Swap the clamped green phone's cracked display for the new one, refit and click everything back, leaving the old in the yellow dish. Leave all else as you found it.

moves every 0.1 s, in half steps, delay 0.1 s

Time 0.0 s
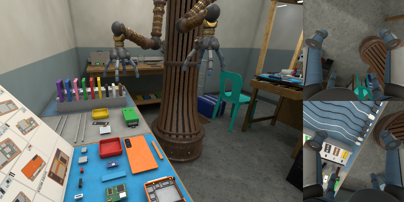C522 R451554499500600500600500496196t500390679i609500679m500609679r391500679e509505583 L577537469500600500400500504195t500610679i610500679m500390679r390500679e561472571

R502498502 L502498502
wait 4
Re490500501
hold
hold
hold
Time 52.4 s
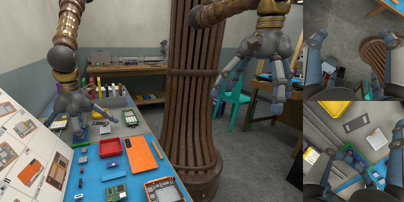C522 R431584378501600508537507407012t500484662i642500661m500516663r356500659e425447452 L578537360500600500400500503195t500610679i610500679m500390679r390500679e560472463

R517468520i503500497r497500497
R536476544498502502500
R553488565495502507500e478486545
R563496574493502507500e482494549
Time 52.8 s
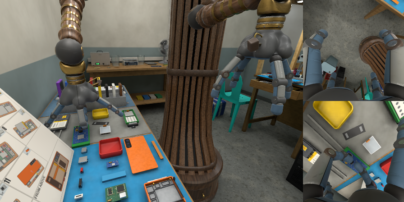C522 R436580384499600507536507407012t500484662i646500657m500516663r356500660e421443457 L578537360500600500400500503195t500610679i610500679m500390679r390500679e560472463

R565498576495502507500e489502550
R567500578495502507500e493510551
R567500578495502507500e497514553
R565500578495502507500e501518552
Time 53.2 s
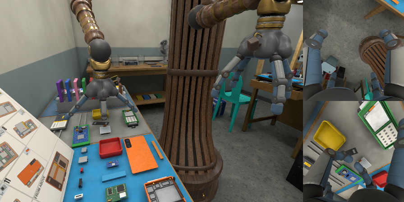C522 R450579400493600501534504406012t500484662i646500657m500516663r356500660e418443470 L578537360500600500400500503195t500610679i610500679m500390679r390500679e560472463

R565500576495502507500e505522552
R563500574495502507500e509526551
R558500569495502507500e510524547
R544500553495502507500e511520535
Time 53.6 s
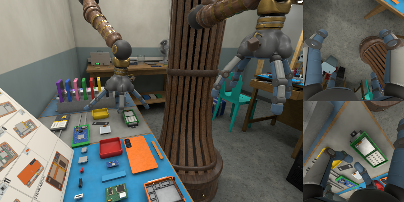C522 R463580416488599497533501406012t500484662i646500657m500516663r357500660e419447482 L578537360500600500400500503195t500610679i610500679m500390679r390500679e560472463

R531500534497502505500e509516523
R517500518498502502500e503508510
hold
hold
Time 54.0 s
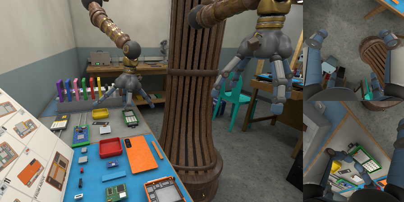C522 R468580422485599494531499405012t500484662i646500657m500516663r357500660e420451488 L578537360500600500400500502195t500610679i610500679m500390679r390500679e560472462

hold
hold
hold
hold
R500510502
